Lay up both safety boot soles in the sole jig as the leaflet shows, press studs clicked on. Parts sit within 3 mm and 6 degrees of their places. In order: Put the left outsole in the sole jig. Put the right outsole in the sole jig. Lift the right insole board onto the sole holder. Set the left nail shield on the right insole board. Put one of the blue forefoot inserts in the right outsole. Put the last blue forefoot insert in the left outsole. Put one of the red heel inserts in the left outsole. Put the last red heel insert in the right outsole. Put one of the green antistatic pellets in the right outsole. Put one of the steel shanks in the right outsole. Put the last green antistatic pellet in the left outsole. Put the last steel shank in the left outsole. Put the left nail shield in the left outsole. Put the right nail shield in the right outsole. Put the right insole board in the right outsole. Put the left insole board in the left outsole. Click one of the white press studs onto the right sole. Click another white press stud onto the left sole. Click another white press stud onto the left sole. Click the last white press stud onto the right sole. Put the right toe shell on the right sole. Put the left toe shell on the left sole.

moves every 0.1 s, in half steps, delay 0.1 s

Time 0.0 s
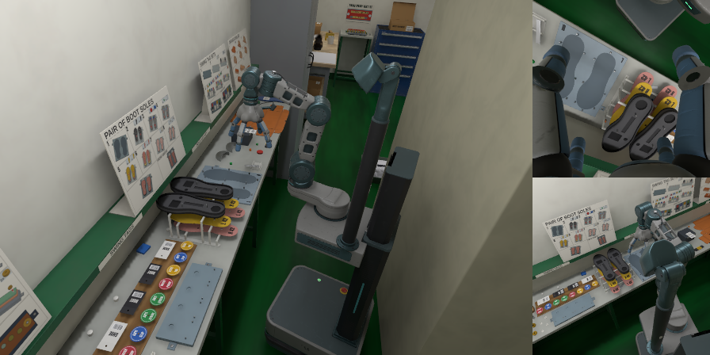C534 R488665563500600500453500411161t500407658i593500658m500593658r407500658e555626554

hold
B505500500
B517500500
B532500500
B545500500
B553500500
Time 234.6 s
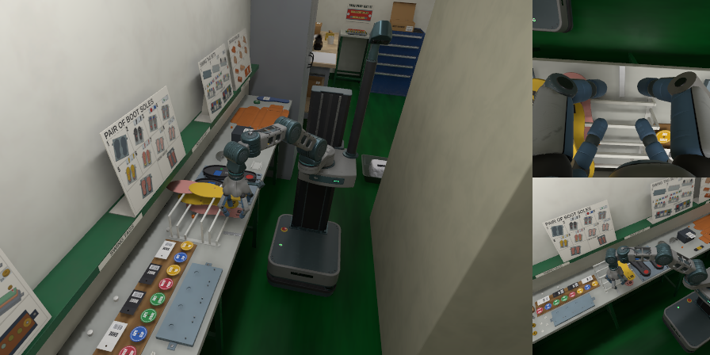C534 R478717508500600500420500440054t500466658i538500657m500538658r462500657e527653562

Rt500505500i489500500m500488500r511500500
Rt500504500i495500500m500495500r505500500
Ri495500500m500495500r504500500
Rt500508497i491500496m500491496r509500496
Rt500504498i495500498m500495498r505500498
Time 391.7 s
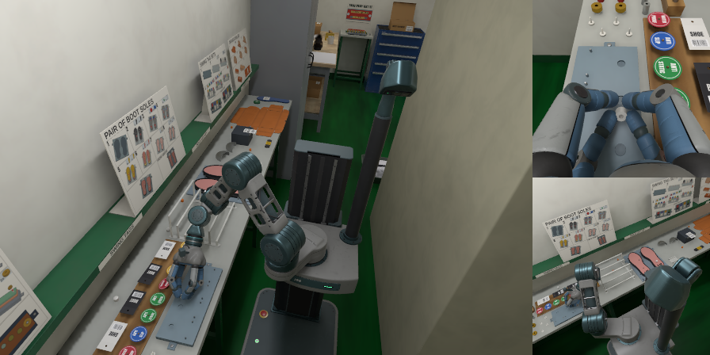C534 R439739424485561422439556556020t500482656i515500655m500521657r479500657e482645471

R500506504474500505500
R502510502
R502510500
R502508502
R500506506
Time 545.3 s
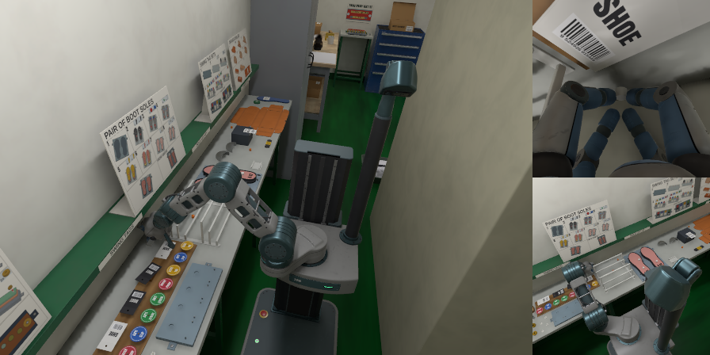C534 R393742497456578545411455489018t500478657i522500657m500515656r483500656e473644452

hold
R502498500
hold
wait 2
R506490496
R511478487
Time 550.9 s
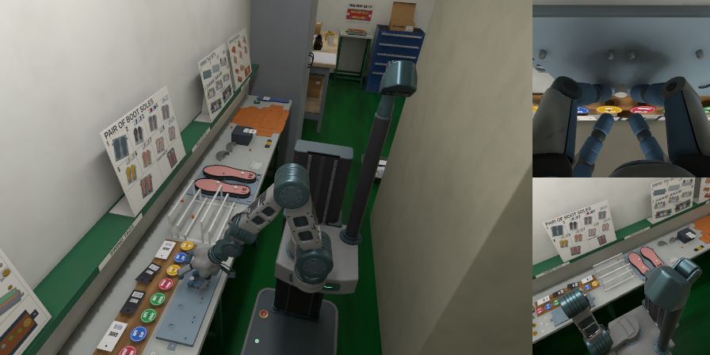C534 R441741445439578512432456442035t500471656i527500656m500526656r475500656e521630432

R500498498495500478500t500501500
R500498500494500466500t500499502i505500502m500505502r494500502
R500500500492500460500t500499501m500506502
R500500500492500458500
R500502500492500456500
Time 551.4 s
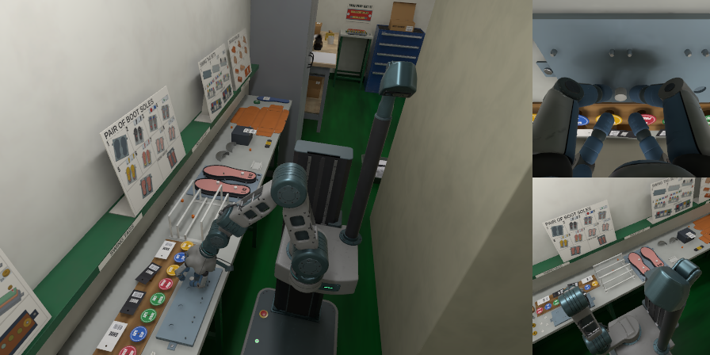C534 R442741444463593508422473444039t500471657i529500657m500528657r471500657e517630433

R500502500492500456500
R500502500490500456500
R500502502492500462500
R500502502494498470500
R502502500495498482500
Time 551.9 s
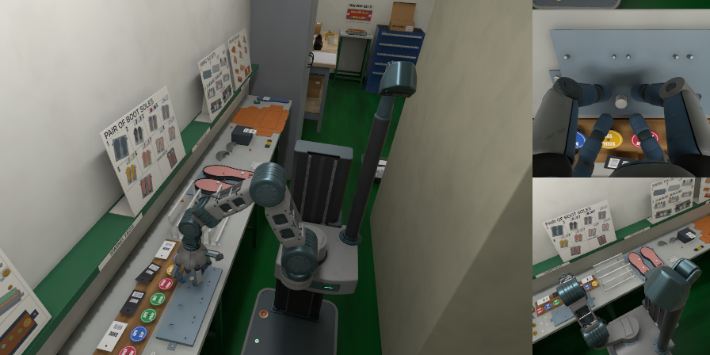C534 R443742444496600501417498445040t500471657i530500657m500529657r470500657e503633436

R502500498498500492500
R500500500
hold
hold
R500502500t500504500i495500500m500496500r505500500
R498506500
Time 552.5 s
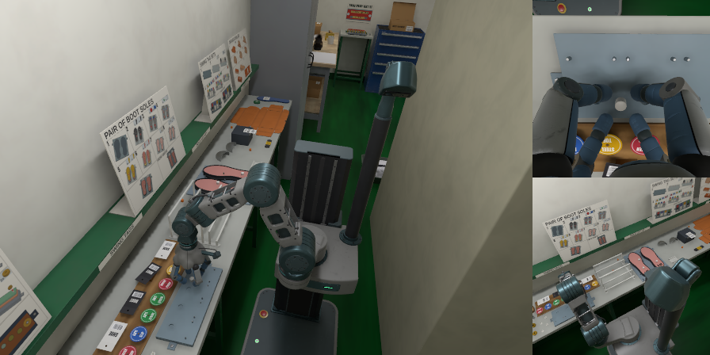C534 R444742444500600500417500445040t500471657i530500657m500529657r471500657e501634437

R496508502t500504500i495500500m500495500r505500500
R498510502t500501500i497500499m500497499r503500499
R500512500t500504499i494500498m500494498r506500498
Rt500501499i498500499m500498499r502500499
R500500500t500503499i495500498m500495498r505500498
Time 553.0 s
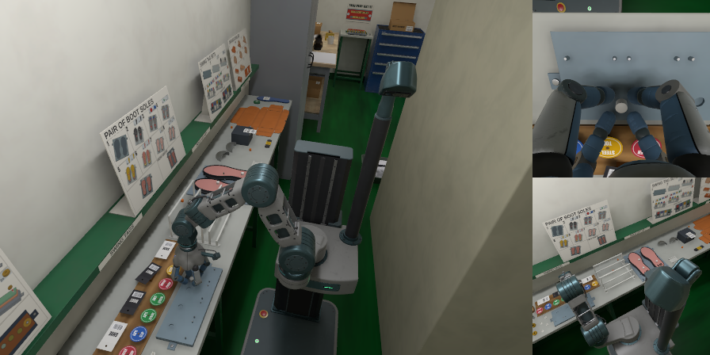C534 R443744444500600500417500445027t500477657i522500656m500522656r478500656e500635437

Rm500497499
R500498500
hold
Rm500499500
Ri499500500r501500500
Rt500501500i498500500m500499500r502500500
Rt500502502i500500503m500499503r500500503
Rt500500501i504500502m500503502r496500502
Rt500502499i498500499m500497499r502500499
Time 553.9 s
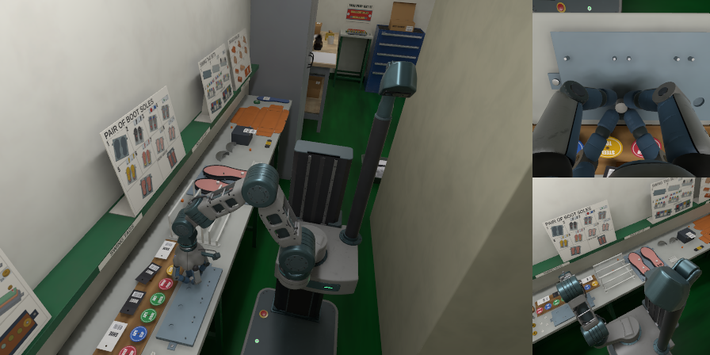C534 R443744444500600500417500445021t500480657i519500657m500519657r481500657e500635437

Rt500504501i497500501m500496501r503500501
Rt500503501i497500501m500497501r503500501
Rt500503501m500498501r502500501
Rt500501500r501500500
Rt500504498i495500497m500494497r505500497
Rt500506496i491500495m500491495r508500495
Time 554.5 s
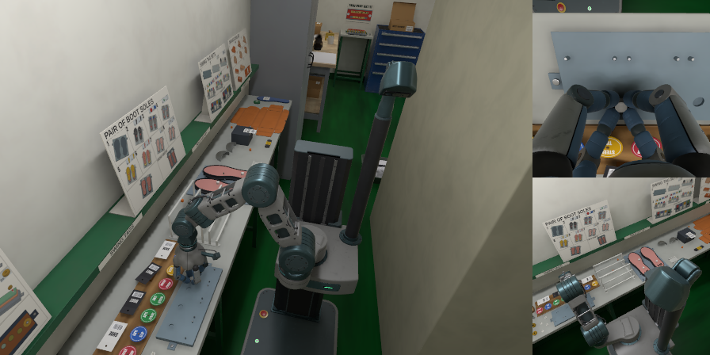C534 R443744444500600500417500445014t500483658i517500657m500516657r484500657e500635437

Rt500505497r508500496
Ri493500497
hold
Rm500493497
hold
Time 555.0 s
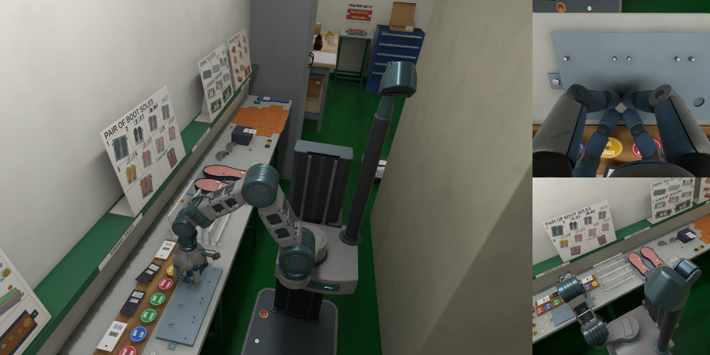C534 R443744444500600500417500445012t500484656i515500657m500515657r485500656e500635437

hold
R500490500
R502476498
R512466497
R528462495
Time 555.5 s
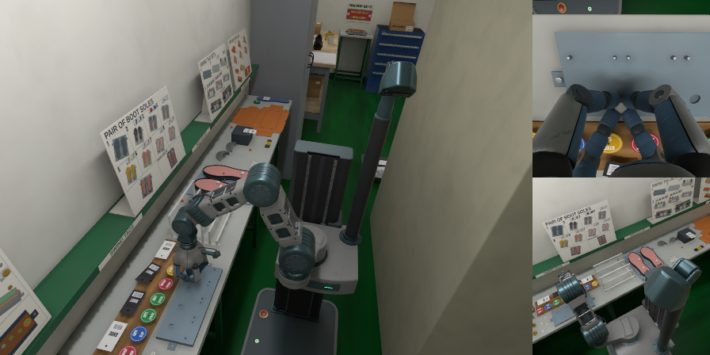C534 R444740444500600500417500444012t500484656i515500657m500515657r485500656e503633436

R546462492
R562464489
R558470489
R544478492
R524488495
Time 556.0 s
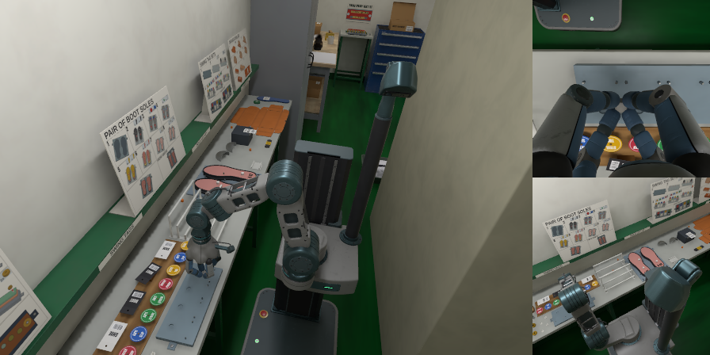C534 R457731441499600500417499444012t500484656i515500657m500515657r485500656e518629434

hold
hold
hold
hold
B495500500
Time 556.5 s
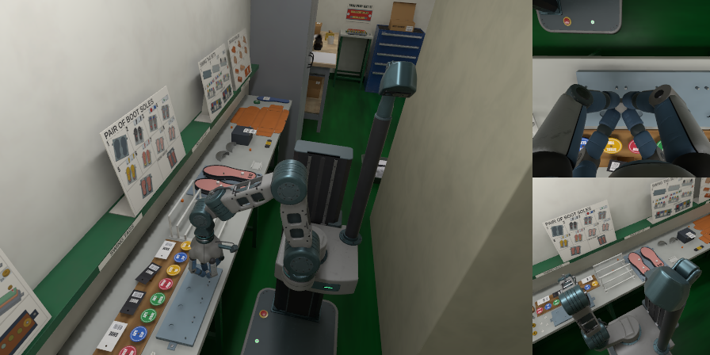C534 R458731441500600500417500445012t500484656i515500657m500515657r485500656e519628433

B487500500
B478500500
B470500500
B462500500
B454500500
